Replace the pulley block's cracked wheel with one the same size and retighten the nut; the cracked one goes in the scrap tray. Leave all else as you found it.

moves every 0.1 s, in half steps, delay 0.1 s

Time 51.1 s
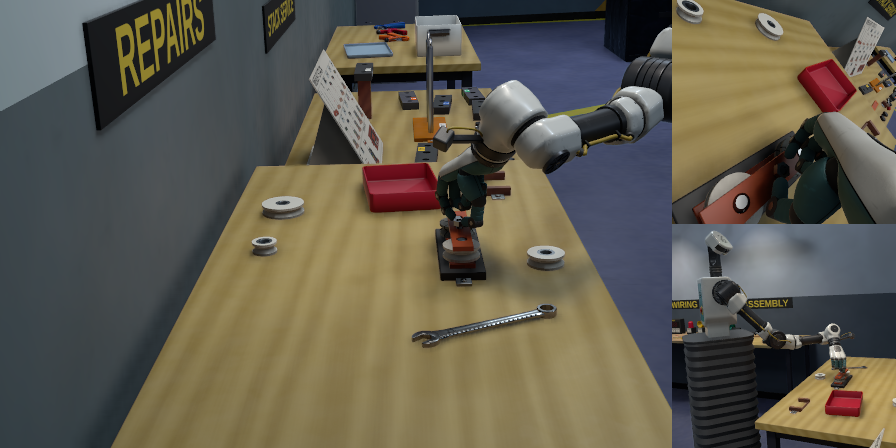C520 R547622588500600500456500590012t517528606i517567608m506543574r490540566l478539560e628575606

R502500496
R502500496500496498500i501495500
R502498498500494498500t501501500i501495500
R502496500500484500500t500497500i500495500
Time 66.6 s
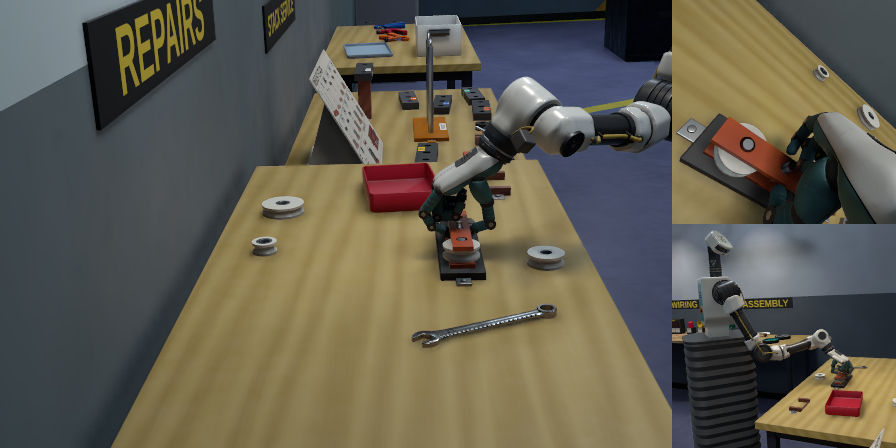C520 R546625588501600500400501507021t517521607i517571608m506544574r490540566l479539560e639589627

Ri500495500
Rt500496500i501495500
Rt500498500i500499500
Rt500504499i500497499m500500499r500500499l500500499
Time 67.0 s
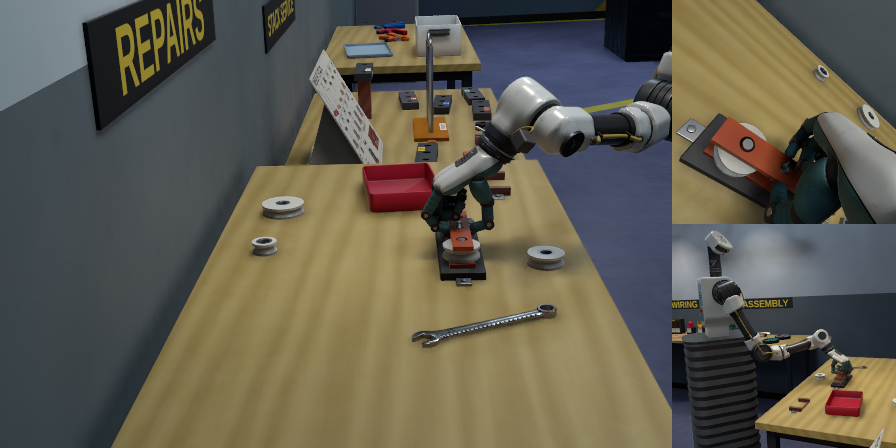C520 R546625588501600500400500507018t517522607i517567608m506544574r490540566l479539560e639589627

R502496498t501510498i501493497m500500497r500500497l500500497
Rt501512496i502490495l501500497
Rt501510497m500500497r500500497
Rt501511496i502489495m500500497r500500497l501501497
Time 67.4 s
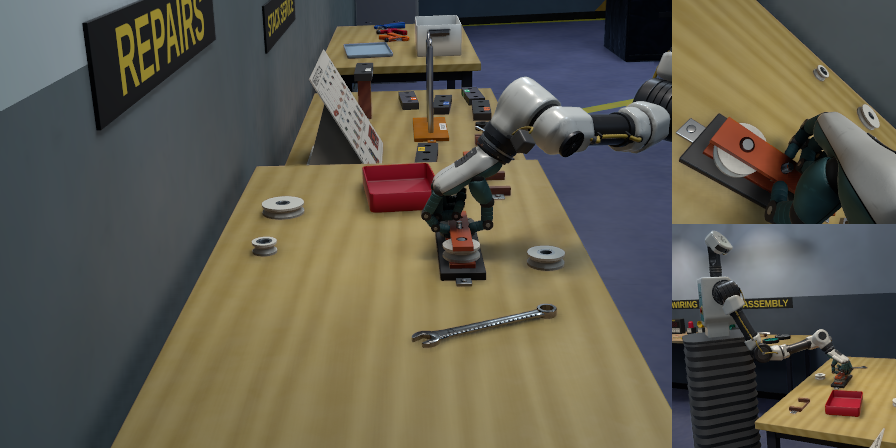C520 R546625588501600500400501507015t517525606i518565607m506544572r490540564l479539557e639589627

Rt501510497m500500497
Rm500500497r500500497
Rm500500497r500500497l500500498
hold
